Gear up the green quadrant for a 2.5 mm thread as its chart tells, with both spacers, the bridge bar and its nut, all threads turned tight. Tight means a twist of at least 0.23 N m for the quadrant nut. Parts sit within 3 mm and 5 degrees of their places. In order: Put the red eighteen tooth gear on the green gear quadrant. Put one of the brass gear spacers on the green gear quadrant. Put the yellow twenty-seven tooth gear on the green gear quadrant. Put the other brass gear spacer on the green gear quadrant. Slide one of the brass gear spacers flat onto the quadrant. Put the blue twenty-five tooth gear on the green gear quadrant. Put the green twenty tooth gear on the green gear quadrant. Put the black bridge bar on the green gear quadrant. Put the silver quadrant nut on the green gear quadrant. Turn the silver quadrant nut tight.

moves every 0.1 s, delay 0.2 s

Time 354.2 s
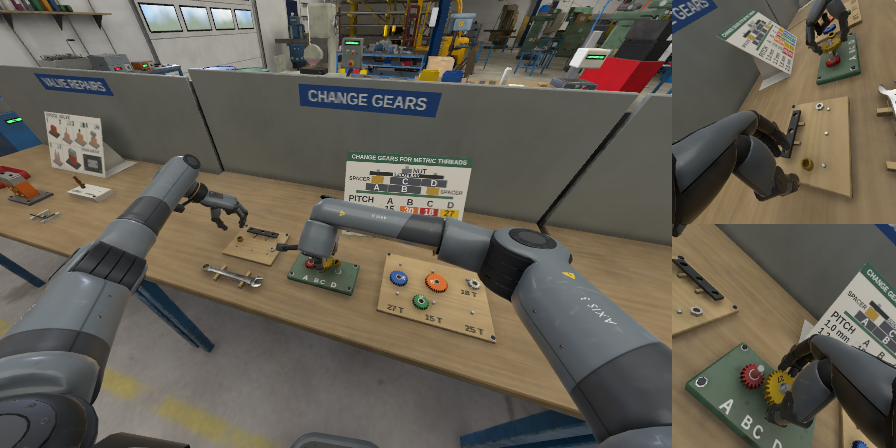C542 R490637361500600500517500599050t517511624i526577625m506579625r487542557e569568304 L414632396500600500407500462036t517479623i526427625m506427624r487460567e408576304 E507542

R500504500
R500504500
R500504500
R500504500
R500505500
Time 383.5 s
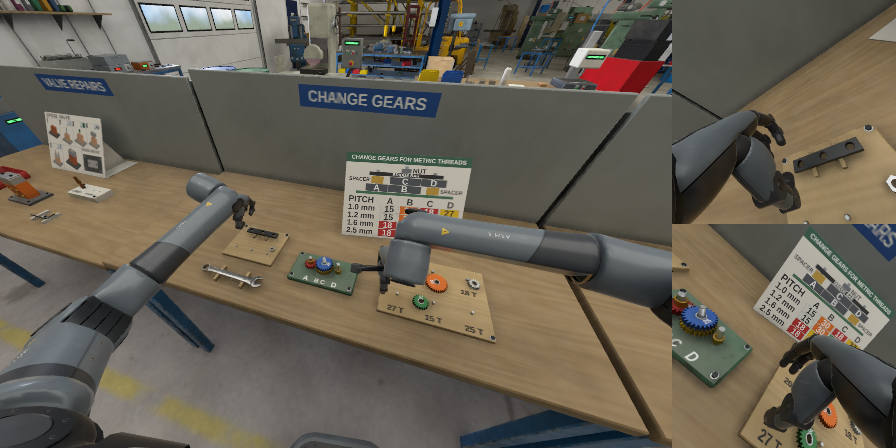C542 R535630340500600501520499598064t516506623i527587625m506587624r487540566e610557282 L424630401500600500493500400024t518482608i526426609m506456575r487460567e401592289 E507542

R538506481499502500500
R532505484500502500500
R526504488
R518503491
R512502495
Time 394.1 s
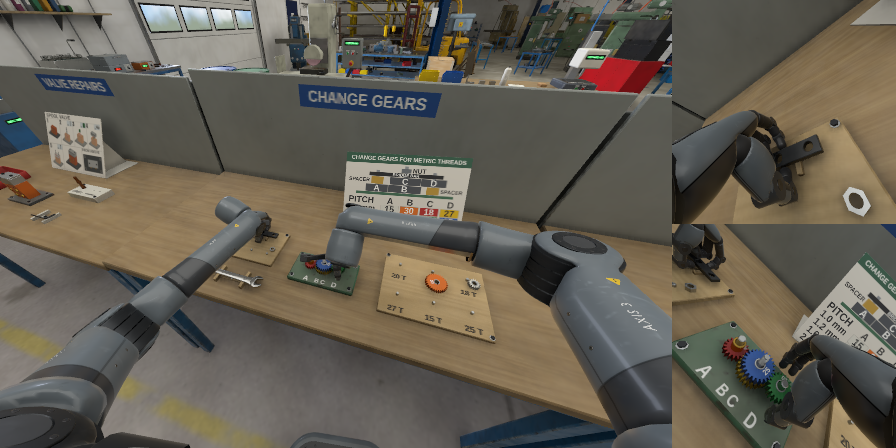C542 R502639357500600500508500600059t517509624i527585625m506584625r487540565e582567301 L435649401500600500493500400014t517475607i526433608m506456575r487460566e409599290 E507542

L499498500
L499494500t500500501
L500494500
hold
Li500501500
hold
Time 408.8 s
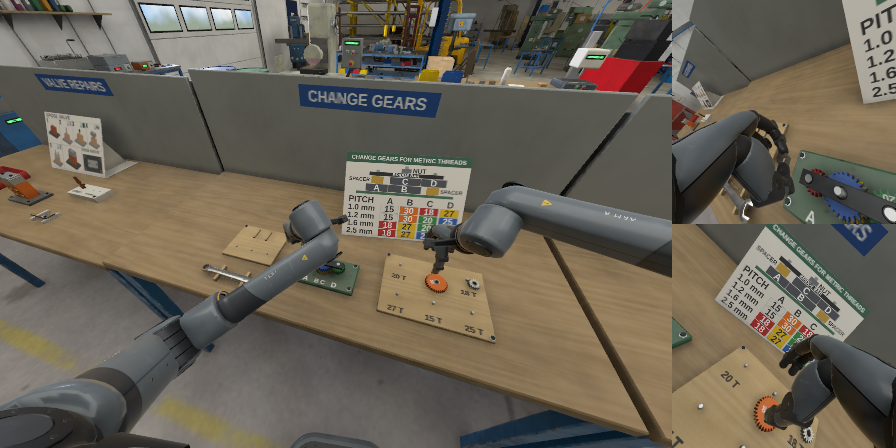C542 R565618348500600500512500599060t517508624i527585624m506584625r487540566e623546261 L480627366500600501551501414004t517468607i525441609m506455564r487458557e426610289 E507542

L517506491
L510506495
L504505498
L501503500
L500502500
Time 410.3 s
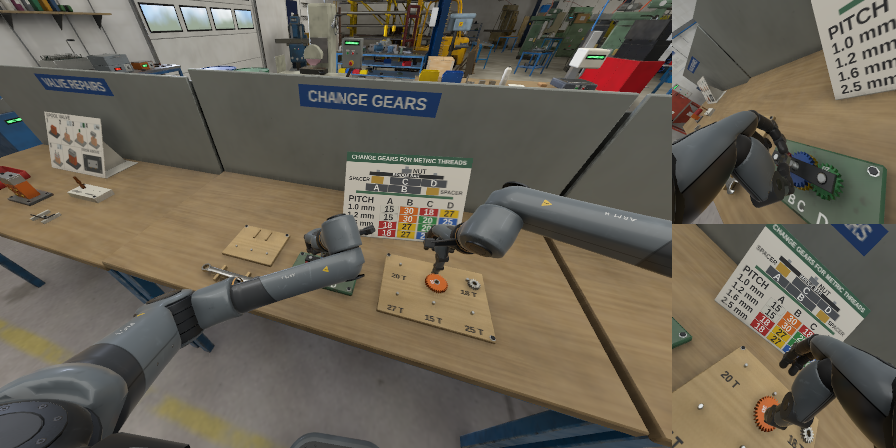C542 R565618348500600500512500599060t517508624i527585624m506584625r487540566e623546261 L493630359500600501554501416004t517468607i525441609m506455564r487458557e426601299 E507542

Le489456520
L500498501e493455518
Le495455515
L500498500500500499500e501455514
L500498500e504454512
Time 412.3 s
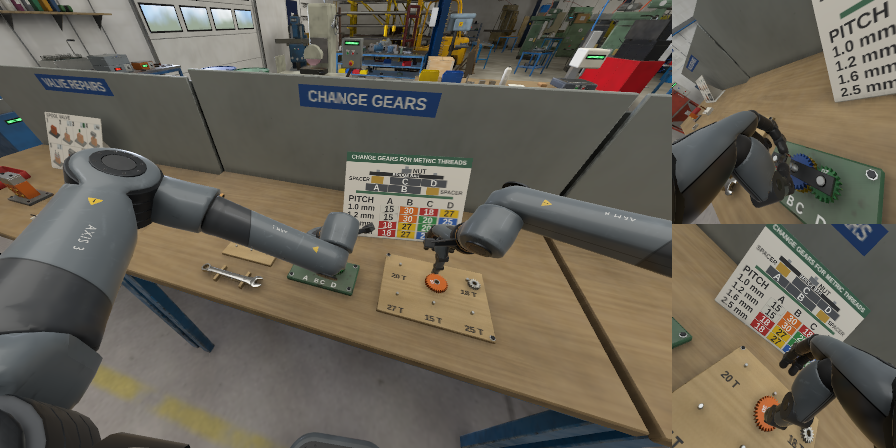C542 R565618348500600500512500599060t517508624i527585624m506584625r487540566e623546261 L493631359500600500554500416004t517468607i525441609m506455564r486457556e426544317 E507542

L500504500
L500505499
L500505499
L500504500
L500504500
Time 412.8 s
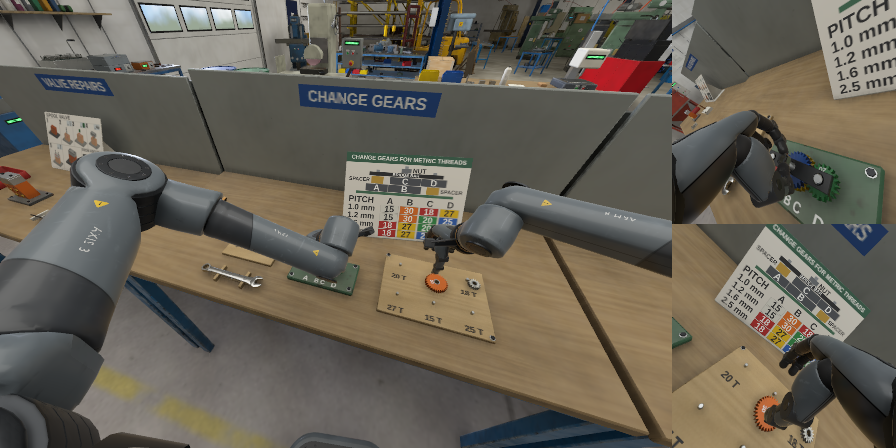C542 R565618348500600500512500599060t517508624i527585624m506584625r487540566e623546261 L493634359500600500554500416004t517468607i525441609m506455564r486457556e426545317 E507542

L500504500
L499504500
hold
L500500500
hold
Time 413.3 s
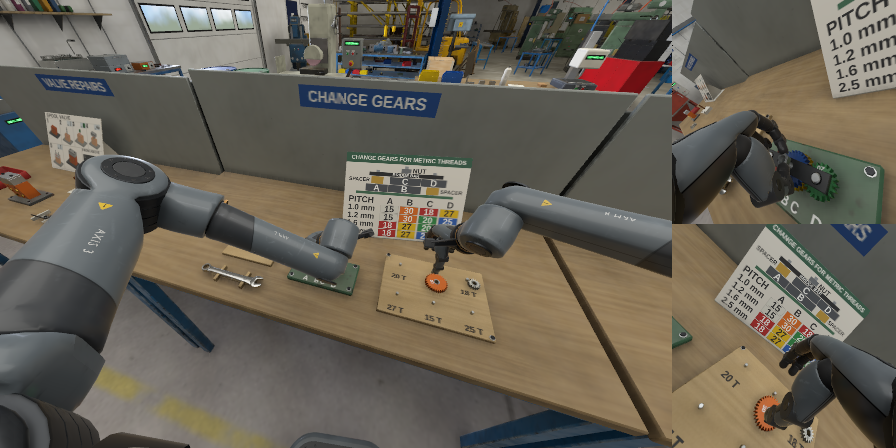C542 R565618348500600500512500599060t517508624i527585624m506584625r487540566e623546261 L493635359500600501554501416004t516468607i525441609m506455564r486457556e427546318 E507542

hold
hold
hold
hold
L499500500
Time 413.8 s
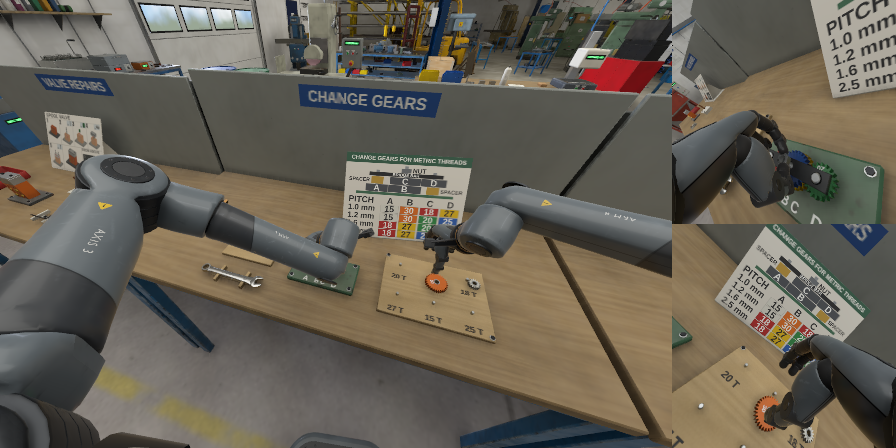C542 R565618348500600500512500599060t517508624i527585624m506584625r487540566e623546261 L493635359500600501554500416004t516468607i525441609m506455564r486457556e427546318 E507542

hold
hold
L500501499
L500502500
L500503500
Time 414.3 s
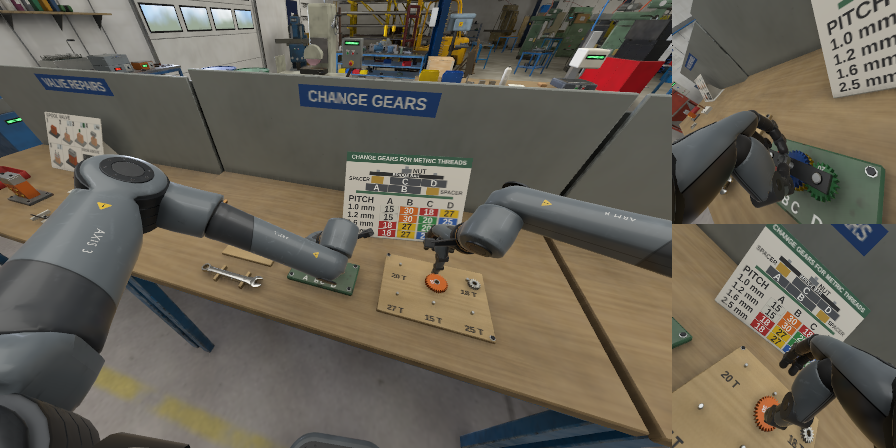C542 R565618348500600500512500599060t517508624i527585624m506584625r487540566e623546261 L493635359500600501554500416004t516468607i525441609m506455564r486457556e426546317 E507542

hold
L500504500
L499505500t505483492
L500500500t505482492i499519487
hold
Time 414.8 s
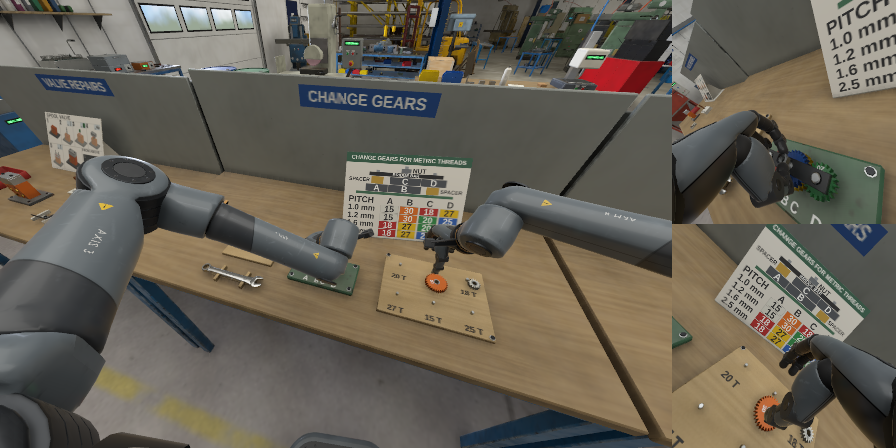C542 R565618348500600500512500599060t517508624i527585624m506584625r487540566e623546261 L493636359500600500554500416002t516467606i525441609m506455564r486457556e427547318 E507542

L500497500
hold
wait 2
Lt503489496i499513492
Lt501497499i500503498
Lt500501500i500499500
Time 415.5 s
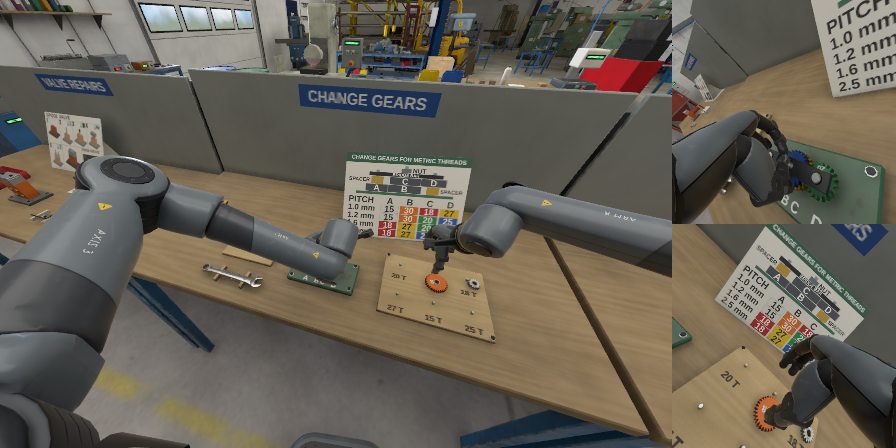C542 R565618348500600500512500599060t517508624i527585624m506584625r487540566e623546261 L493635359500600500554500416002t516467606i525441609m506455564r486457556e426547317 E507542

Lt500501500i500499500
Lt500502500i500498500
Lt500503501i500498500
Lt501507500i501492499m500501503r500501502
Li501493499m500501507r500501505
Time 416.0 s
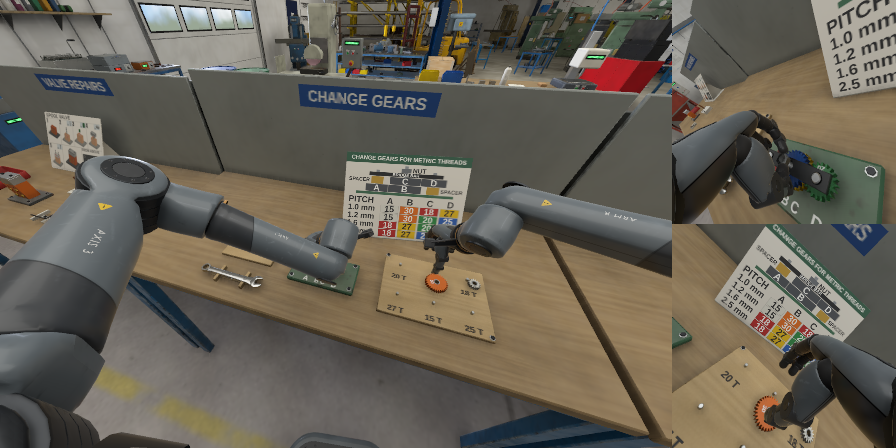C542 R565618348500600500512500599060t517508624i527585624m506584625r487540566e623546261 L493635359500600500554500416006t515469607i525439610m506455564r486457556e426547317 E507542

Lt501503500i500496499m500502507r500501505
Lt501500501m500500506r500501505
Lm500500505r500501505
Lr500501505
hold
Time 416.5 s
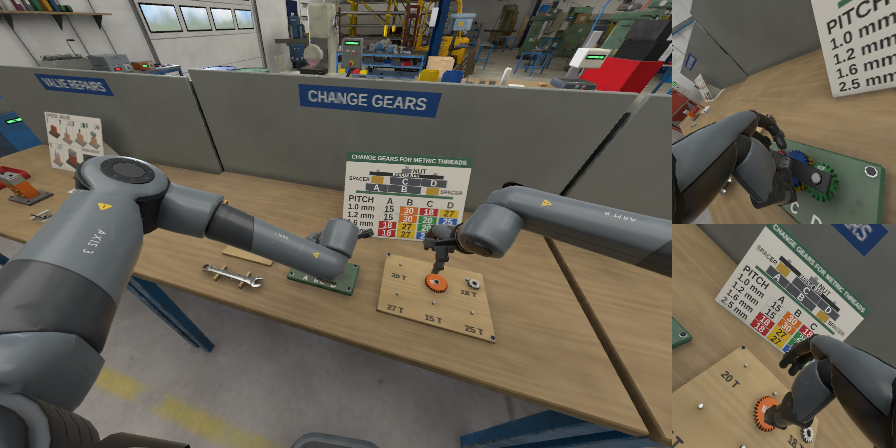C542 R565618348500600500512500599060t517508624i527585624m506584625r487540566e623546261 L493635359500600500554500416014t516475607i526432609m506457571r487458562e426547317 E507542

hold
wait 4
L500501499t501497500i500503501
L500502498t500495500i499504501
L499503498t500496500i499505500
Li500505500
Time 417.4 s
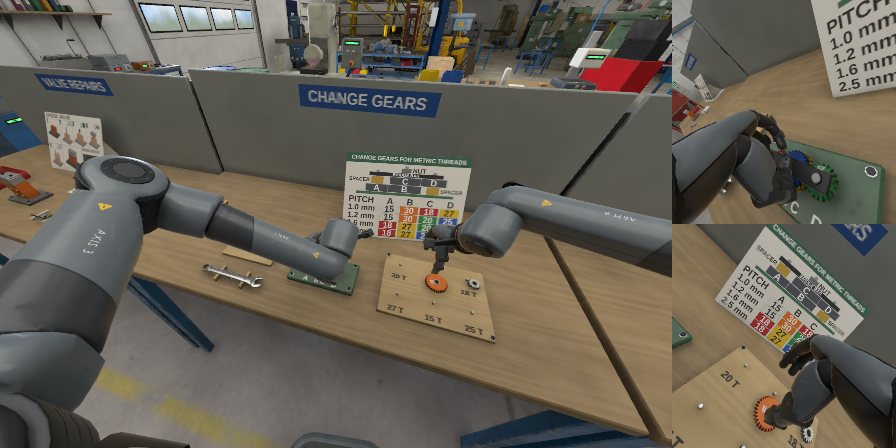C542 R565618348500600500512500599060t517508624i527585624m506584625r487540566e623546261 L493635359500600501554500416013t517474608i526433609m506457574r487459566e426547317 E507542

Lt500499500i499505500
L500500500t500499500i499505500
Lt500498500i500503500
L500500500500501500500t500497500i500500499
L500500500500508500500t500501500i500502499
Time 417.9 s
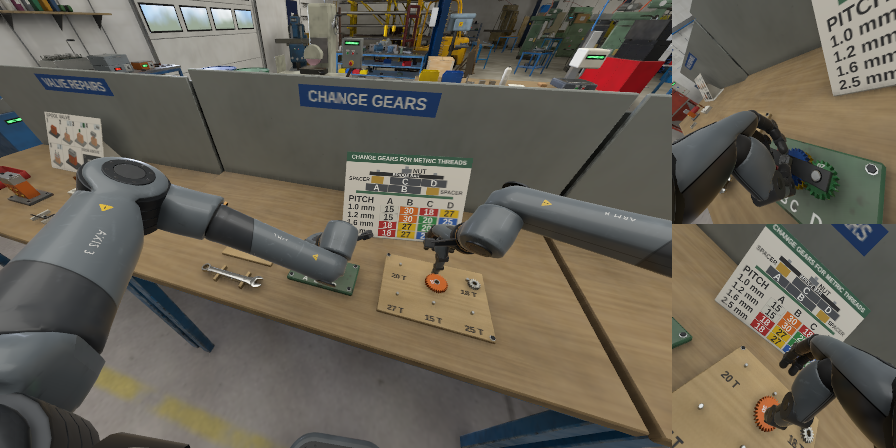C542 R565618348500600500512500599060t517508624i527585624m506584625r487540566e623546261 L493636359500600501554500416005t517469608i525440610m506457574r487459566e426547317 E507542

L500500500500518500500t501497498i500505497m500500499r500500499
L500501501500528501500m500500498r500500498
L500501501500537501500e475490489
L499501502500546500500t501496498i500505498m500500498r500500498
L500501502499552501500t501495498i500506498m500500498r500500498e469488483
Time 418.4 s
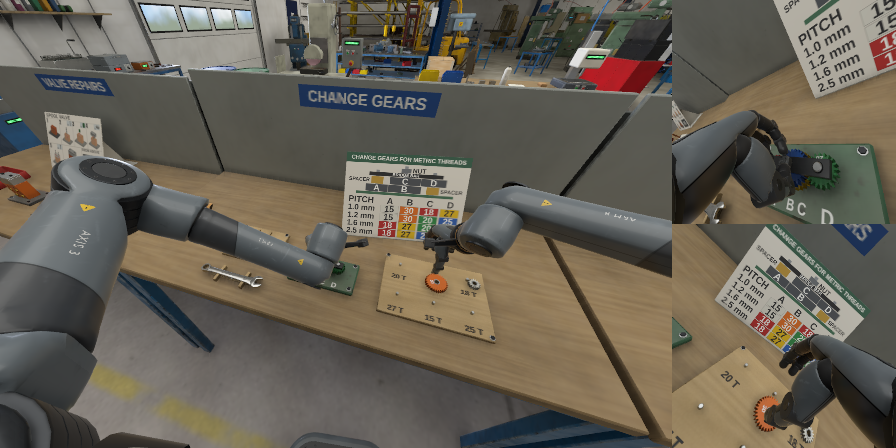C542 R565618348500600500512500599060t517508624i527585624m506584625r487540566e623546261 L493636359500600501525501403004t517469607i525441609m506457573r487459565e421546316 E507542

L500501502499553501500t501494498e479486486
L500501502500554500500t501493498m500500498
L501502502500554500500t502492497i500506497r500500499e505477498
L502502502500555500500
L503501504500555500500t502491497i499507497m500500499r500499498
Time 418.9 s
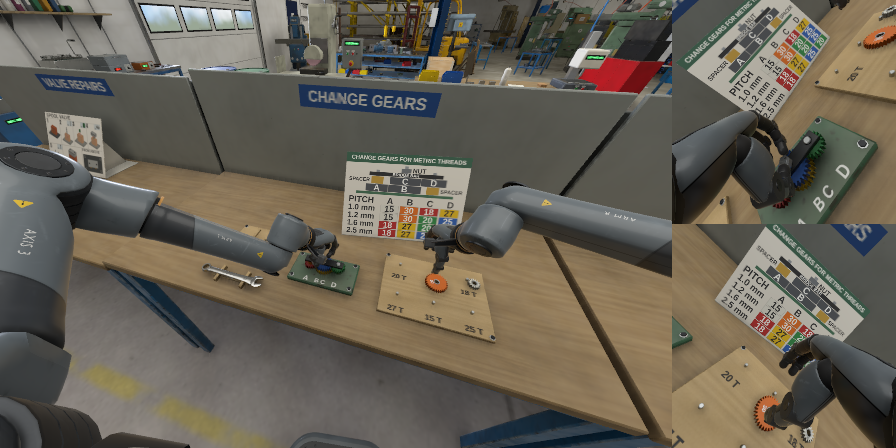C542 R565617348500600500512500599060t517508624i527585624m506584625r487540566e623546262 L494636360500600501433500425004t517470607i525442609m506456570r487459563e409539309 E507542

L504499505501554501500e549483515
L505499504501554501500t502489496i499508496m500500499e532511515
L504501501499554502500t502487494m500500499e522529515
L503501500499554502500r500500499e520539515
R501500500 L503502500500554502500t501486494i499508496m500499499e523545514
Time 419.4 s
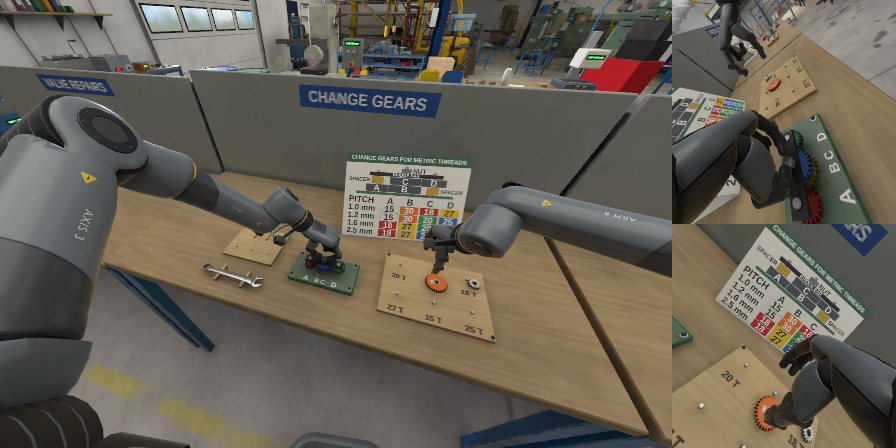C542 R565618348500600500512500599060t517508624i527585624m506584625r487540566e623546262 L494636360501600502402501519005t518471608i525444608m506456569r487458561e428529315 E507542

L503502500500553502500i499509495m500499499e527543510
L502502500500553502500t501486493m500500499r500500499e536536508
R500501501 L502502500500554502500t501486493i499511494m500500499
L502502500500554502500
Re500499500 L502502500500554502500t502486493i499513493m500500499e539511498
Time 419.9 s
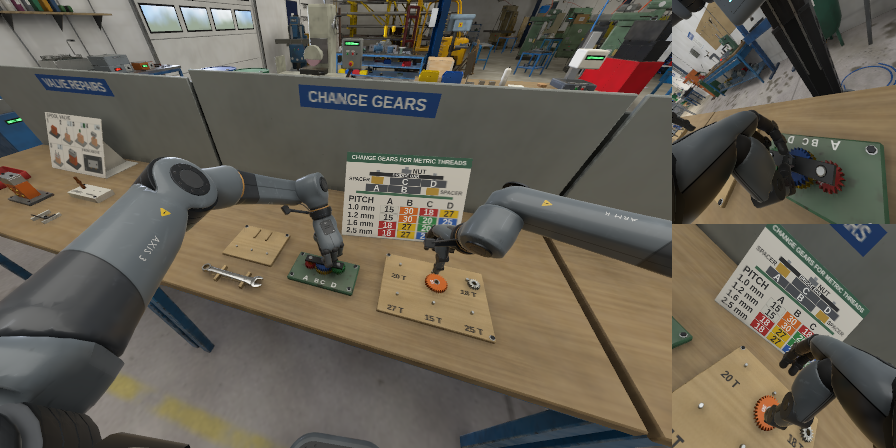C542 R565618348500600500512500599060t517508624i527585624m506584625r487540566e623546261 L495636359501600501465500594004t518469608i525442609m506456567r487458560e441549321 E507542

L503501500501554502500
L503501501501554501500t502485492i499514491m500500499r500499499
L503501501501554501500
L502502501501554501500t502484492i499516490m500500499r500499499
L503501502500555501500e504476497
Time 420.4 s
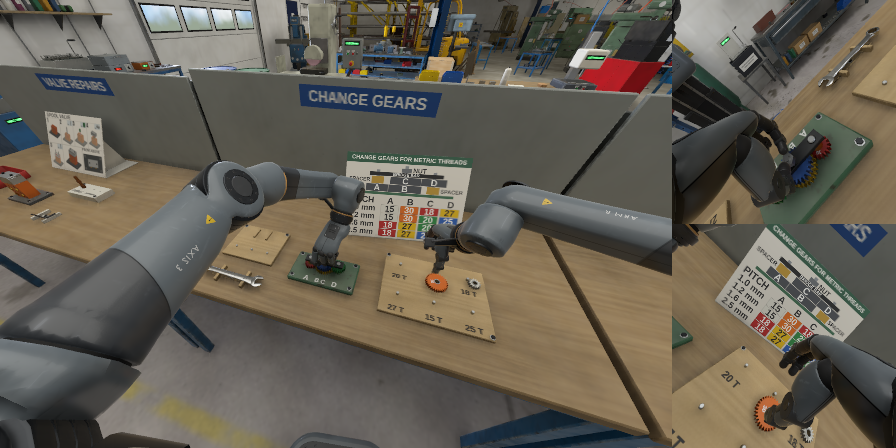C542 R565617348500600500512500599060t517508624i527585624m506584625r487540566e623545262 L494636358500600500561500579003t518468607i525441609m506456566r487458559e459550320 E507542

L503501503500555501500t502484491i498518489m500499498r500500499
L504501503501554500500
L505501503501555500500
L506501503500554500500
R502501501 L507500503500549500500
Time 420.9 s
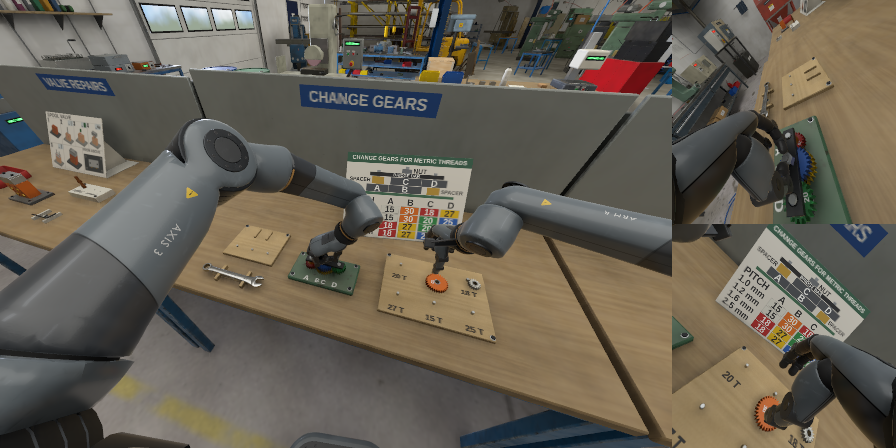C542 R565617348500600500512500599060t517508624i527585624m506584625r487540566e623545262 L492636358500600501599500490003t516467607i525440610m506455564r486457558e461535319 E507542

L507500502500541500500t505484491i498520487r500500499
L507500502500532500500
L507500501500524500500e488495499
L507500501500516500500e489498500
L507500501500510499500e494499500
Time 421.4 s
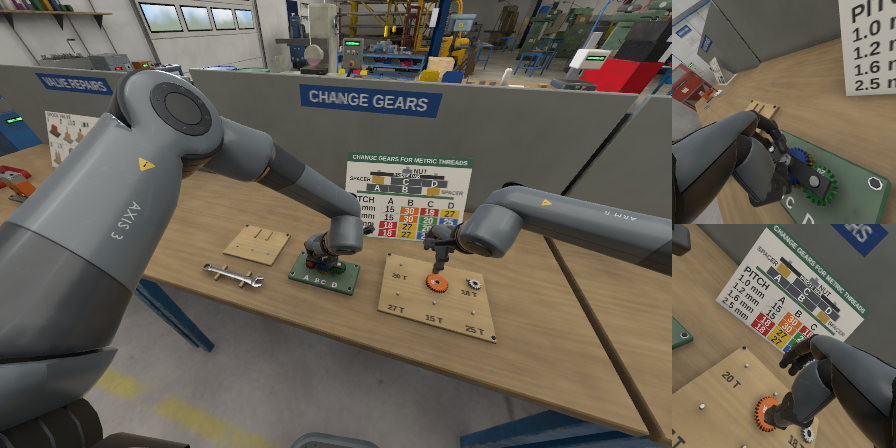C542 R565617348500600500512500599060t517508624i527585624m506584625r487540566e623545262 L492636359499600501565501424003t514466607i525440610m506455564r486457557e455523316 E507542

hold
hold
L506501500t506488494i499515491
L504501500t502496498i500506497
L503501500t500501500i500499500
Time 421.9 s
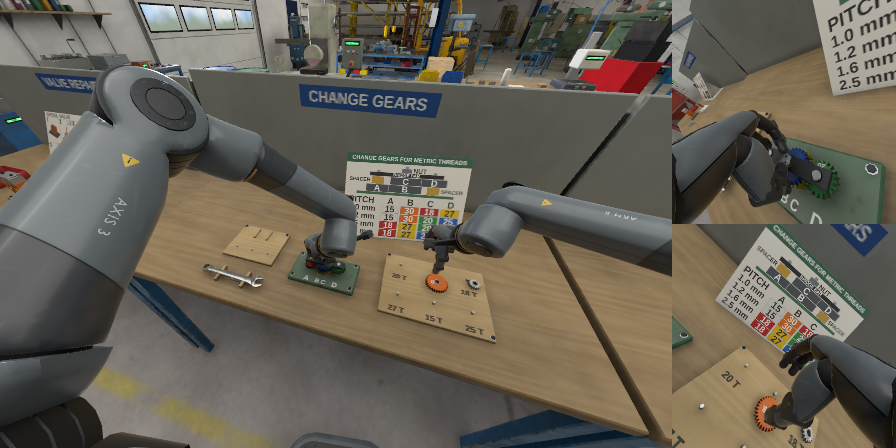C542 R565617348500600500512500599060t517508624i527585624m506584625r487540566e623545261 L492637359499600501555501416003t514466607i525440610m506455564r486458557e451523316 E507542

L502501500t500502500
L501501500500497500500t500503500i500498500
R499500500 L499501499500493500500t500503500i500497500
L499500499500487499500t500506501i500493500m500500502r500501502
L500500499500479499500t502508501i501492500m500501505r500501505
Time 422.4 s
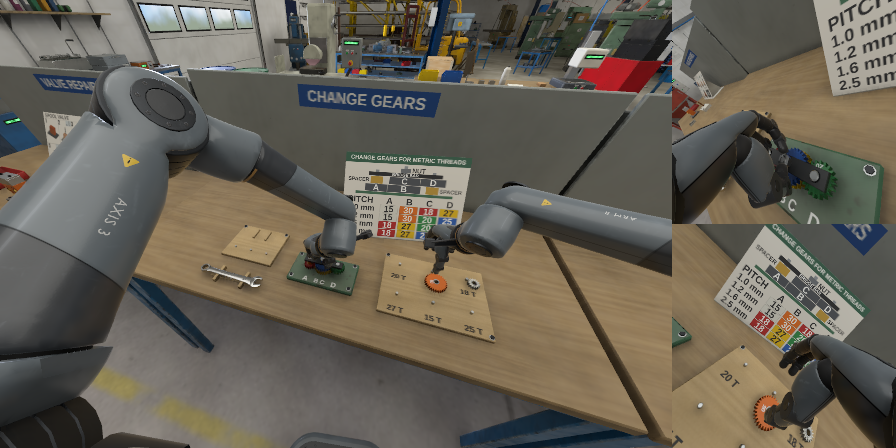C542 R565618348500600500512500599060t517508624i527585624m506584625r487540566e623545261 L491637359500600501557501418005t514469607i525439610m506455564r486458557e450523315 E507542

L501500499500469499500i501494499m500502507r500501505
L501500499499461499500t502503500m500501507r500501506
L501501499499454499500t502501500m500500505r500501505
L502501500499449499500m500500504r500501504
R501500500 L502500500499447500500m500500502
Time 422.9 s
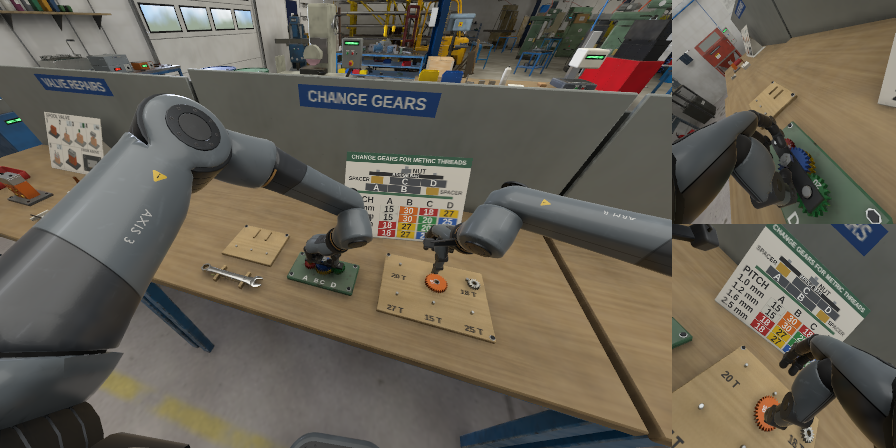C542 R565618348500600500512500599060t517508624i527585624m506584625r487540566e623545261 L491637358501600501592500460016t516476608i526430609m506457572r487459563e454529317 E507542

L502500500499447499500r500500501
L502501500500448499500
L501501500500448499500
L500500500500448499500i500501500
L500500501500448499500e488520501
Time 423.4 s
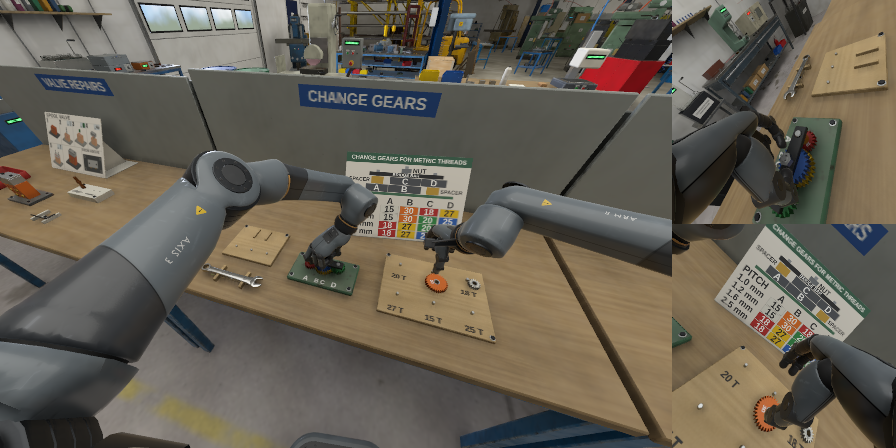C542 R565618348500600500512500599060t517508624i527585624m506584625r487540566e623545261 L493637358500600501582500557017t517477608i526430609m506456574r487460566e458546320 E507542

L500500502500447499500
L500501502500447499500
L500501502500447498500
R499499500 L500500502501447498500e455494499
L499500503501447498500
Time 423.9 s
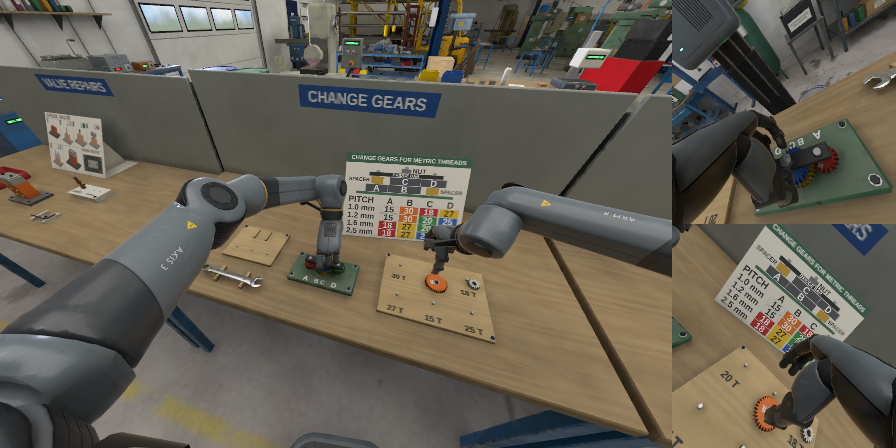C542 R565618348500600500512500599060t517508624i527585624m506584625r487540566e623545261 L494637358499600500496500600016t517477608i526431609m506456574r487460566e450557320 E507542

L499500502500447498500
L499499502501447498500
L498499502501447498500
L499499501501447498500e459481482
L499499500501447498500
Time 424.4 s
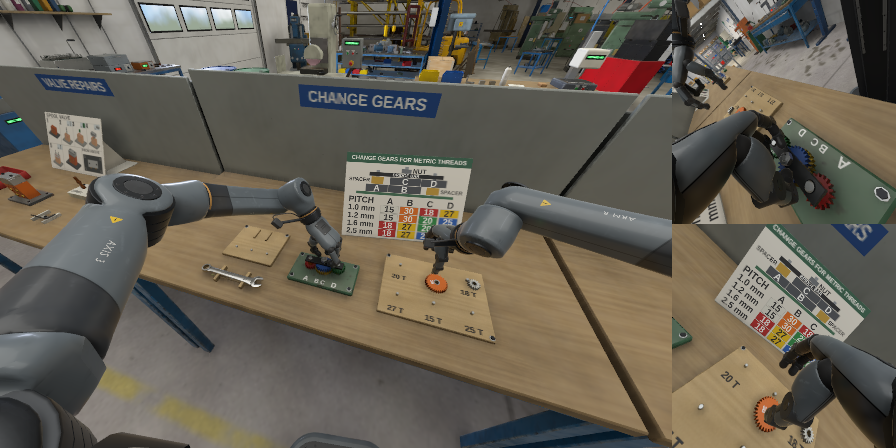C542 R565618348500600500512500599060t517508624i527585624m506584625r487540566e623545261 L494637360499600500413499549016t517477608i526431609m506456574r487460566e425553317 E507542

L499498500502447498500
L500498499502450499500
L502497498501460498500
L502497499501470498500
L502499499501476499500
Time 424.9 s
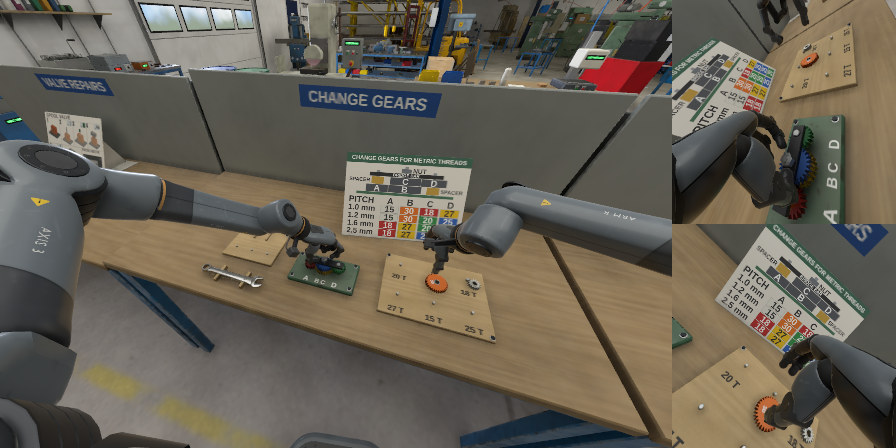C542 R565618348500600500512500599060t517508624i527585624m506584625r487540566e623545262 L493637360500600500410499456016t517477608i526431609m506456574r487460566e412539310 E507542

L501498499501477500500e532467502
L500498500501476500500e524478501
L498500499501475500500e517488501
L498501498501475501500e514491501
L499500498500475501500e514495502
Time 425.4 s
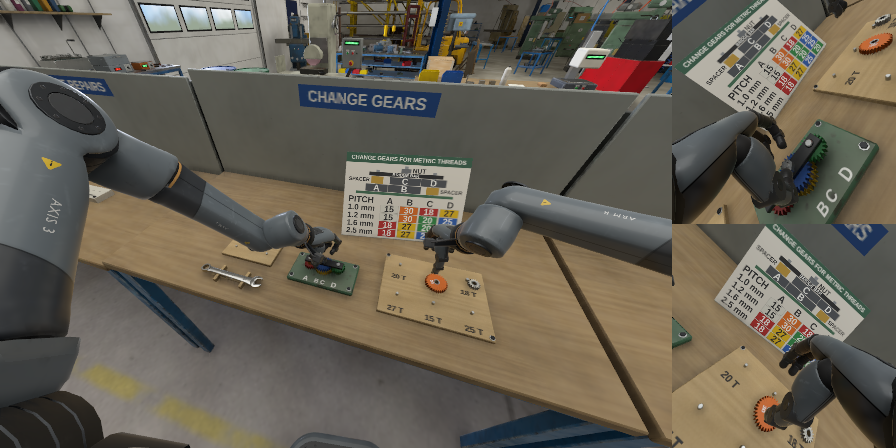C542 R565618348500600500512500599060t517508624i527585624m506584625r487540566e623545261 L493636360501600500442501419016t517477608i526431609m506456574r487460566e425522311 E507542

L500500498500470500500e511502504
L501500498501459500500e506515508
L500500496500454500500e502527511
L499501495499460501500e503525510
L500501496500470501500
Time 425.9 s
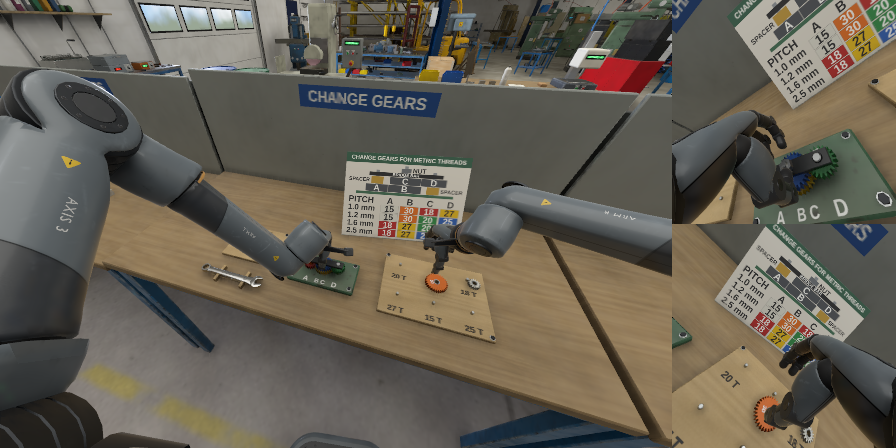C542 R565617348500600500512500599060t517508624i527585624m506584625r487540566e623545261 L493636360501600501501501400016t517477608i526431609m506456574r487460566e430523313 E507542

L501500498500481501500
L502499499500489500500
hold
hold
hold
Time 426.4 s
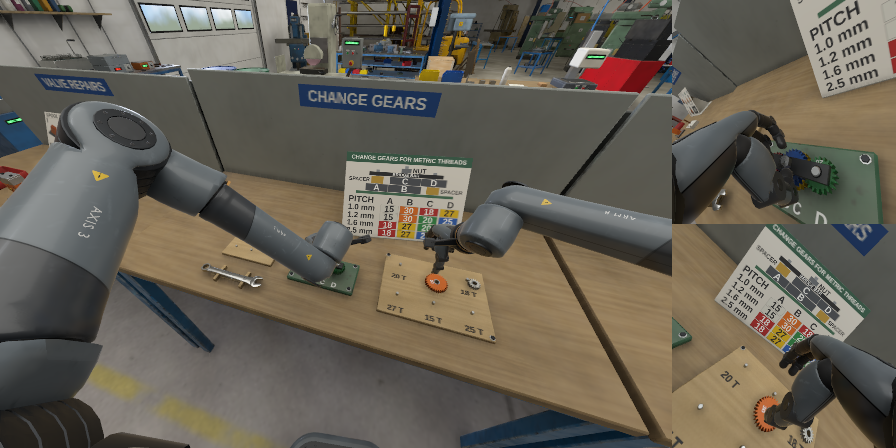C542 R565617348500600500512500599060t517508624i527585624m506584625r487540566e623545261 L493636359500600501543500410016t517477608i526431609m506456574r487460566e434531317 E507542

L500500500500494500500t500495500i500505500
L500500500500489500500
L501500500500491500500i500505500
L500500500500494500500t500498500i500505500
Li500505500
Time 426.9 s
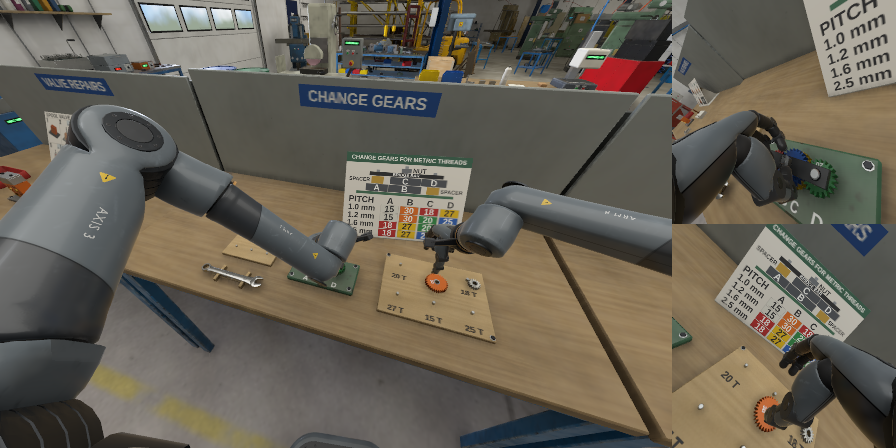C542 R565617348500600500512500599060t517508624i527585624m506584625r487540566e623545261 L493636359500600501551500414010t517473608i526435609m506456574r487460566e435532317 E507542

Lt500498500i500505500
Lt500497500i500505500
L501500500500501500500t500497500i500501500
L501500500500509500500t500497500i500499500
L500500500500518501500t500501499i500501499e492494497
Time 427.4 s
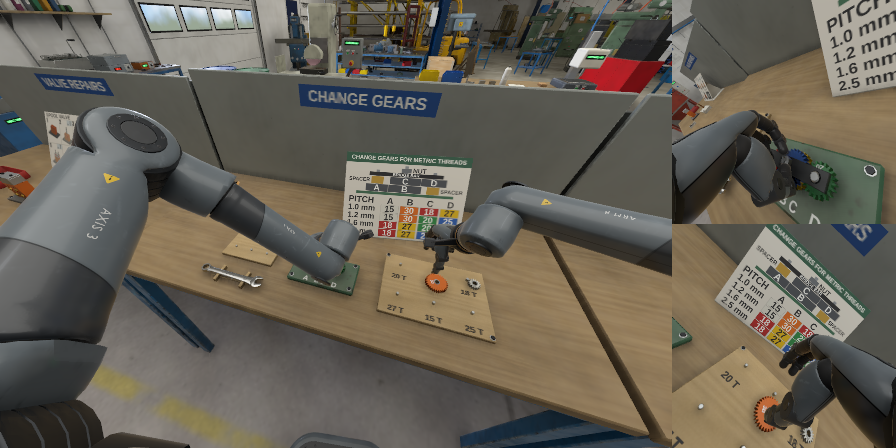C542 R565617348500600500512500599060t517508624i527585624m506584625r487540566e623545261 L493636359500600501554500416004t517469608i525441609m506456574r487460566e436532317 E507542

L499500501500528501500t500498498i499506497m500500499r500500499
L498501502500537500500t500497498m500500498r500500498e465505492
L498501501500546500500t501495498m500500497e450512487
L497501502500552501500t501493498r500500498e453511484
L497502503500554501500i499505498m500500498r500499498e462509484
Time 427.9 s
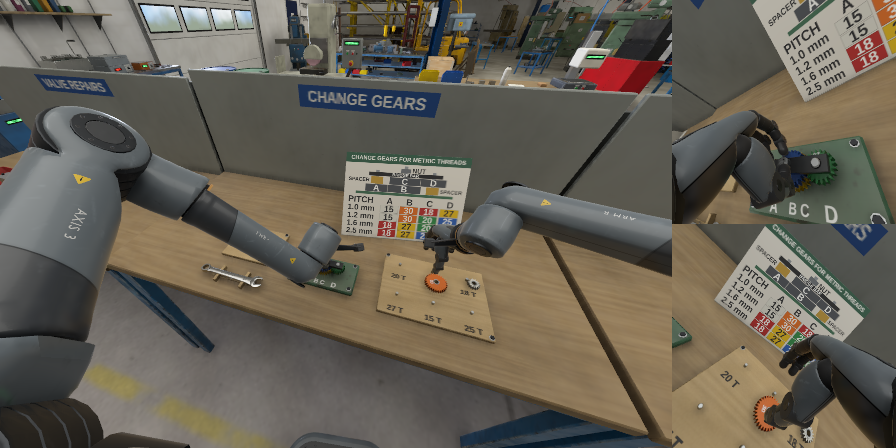C542 R565618348500600500512500599060t517508624i527585624m506584625r487540566e622545262 L493637359500600500508500400004t517470607i525442609m506456573r487460565e427532315 E507542

L498502503500554501500t501492497i500506497m500500498r500499498
L499502504500554500500t501491497
L500502504500554500500
L500501505500554501500t501490496i500508496m500500499r500500499e527488510
L501501505500554501500e529501514
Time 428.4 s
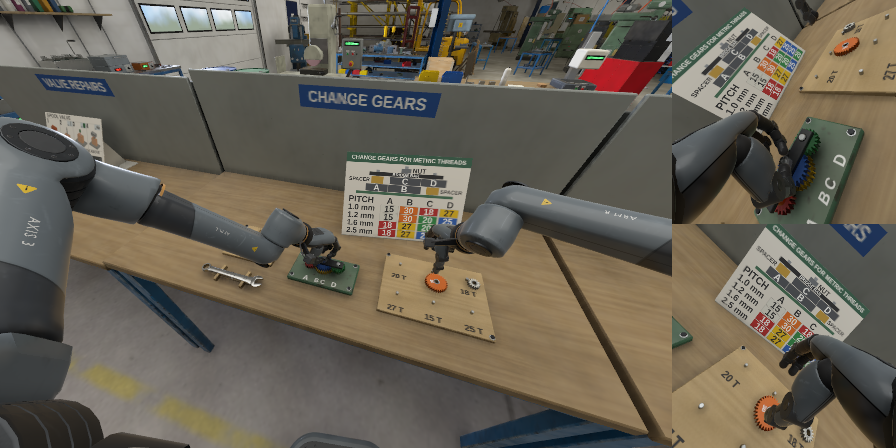C542 R565617348500600500512500599060t517508624i527585624m506584625r487540566e623545262 L494636360500600501419501442004t518470607i525443609m506456570r487459562e413533310 E507542

L502501504499554501500e523519515
L502501502499554501500t501488495i500509495m500500499r500500499e519534515
L501502502500554502500e521541514
L500502502500554502500t501487494i499510494m500500498r500500498
L500502501500554502500
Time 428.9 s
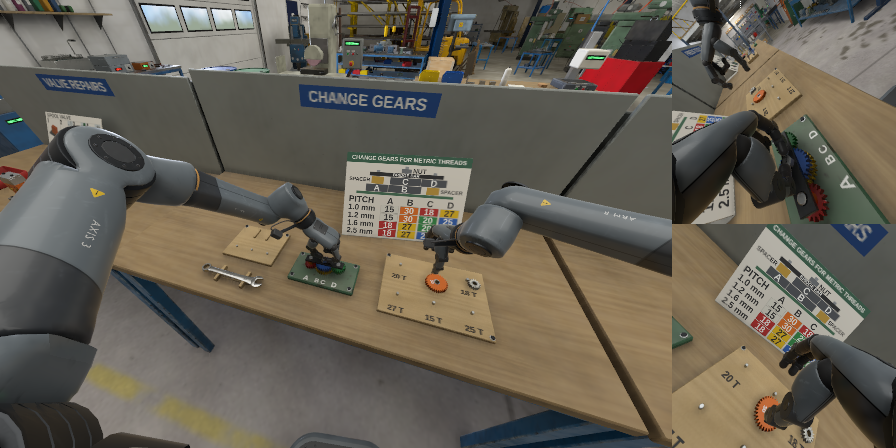C542 R565617348500600500512500599060t517508624i527585624m506584625r487540566e623545262 L494636359501600501408500539004t518470608i525442609m506456569r487459561e425537316 E507542

L501502501500554502500t501487494i499513493
Re500499500 L501502501500554502500e544525504
L500503500500554501500t502486493i499514492m500499499r500499499
L500503500500554501500
L501502500501554502500t502485493i499515491
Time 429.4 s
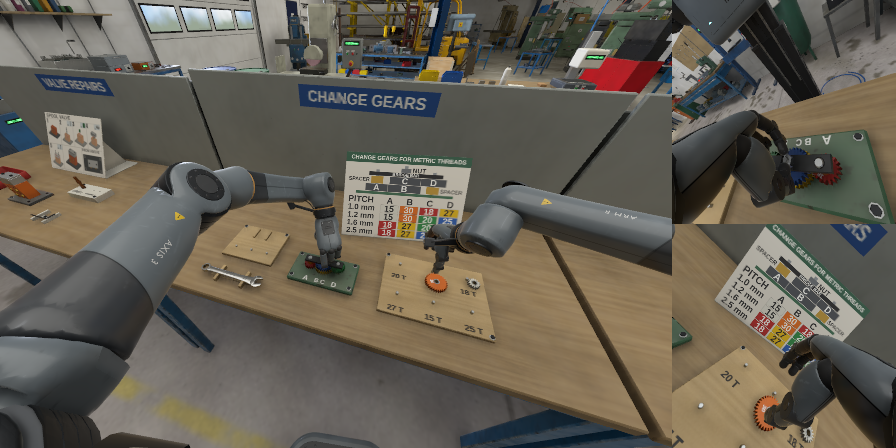C542 R565617348500600500512500599060t517508624i527585624m506584625r487540566e623545262 L494636359500600501485499599003t517468608i525442609m506456567r487459560e445551321 E507542

L501502501501554502500
L500503501500555501500t503484492i499516490m500500499r500500499
L500502501500554501500
L501502501501555501500t503483491i499517489m500500498
L501502501501555501500
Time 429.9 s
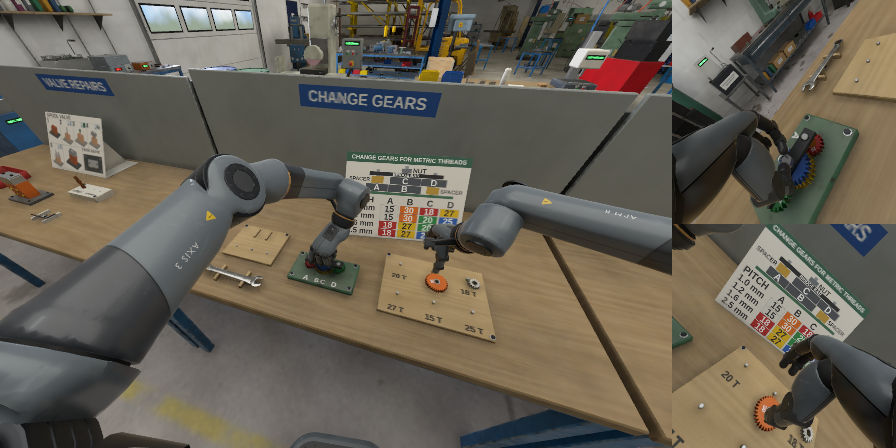C542 R565617348500600500512500599060t517508624i527585624m506584625r487540566e623545262 L493636358500600500577500564004t517468608i525441609m506455566r487458558e460547320 E507542

L501502501500555501500t503482490i499518488r500499499
L501502501500555501500
L501502501500555501500e484475496
Re501503499 L501502501500554501500e477480497
L501502501500554501500
